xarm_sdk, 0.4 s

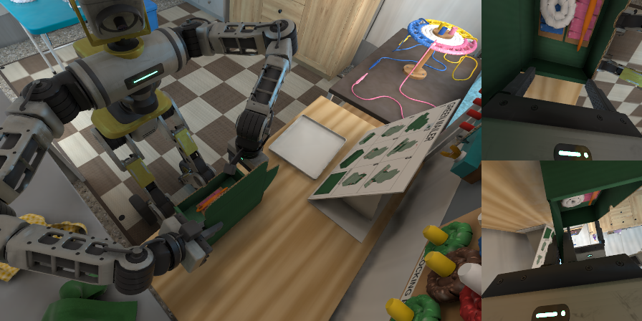R 513 -117 121, 3 85 -53, -100 3 -1, 8. L 449 59 78, 0 -1 -100, -100 5 0, 98. Base. Camera 676 -243 687, -36 44 -82, 72 69 6
right.set_servo_cartesian([512.5, -117.0, 120.6, -179.1, 57.8, -91.1])
right.set_gripper_position(60)
left.set_servo_cartesian([448.8, 59.5, 77.6, -180.0, -0.4, -92.9])
left.set_gripper_position(757)
base.move(0.0, 0.0, 0.0)

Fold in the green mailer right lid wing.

right.set_servo_cartesian([513.2, -117.6, 119.6, -179.2, 57.8, -91.6])
right.set_gripper_position(0)
left.set_servo_cartesian([449.9, 67.9, 93.5, -180.3, 0.0, -92.5])
left.set_gripper_position(758)
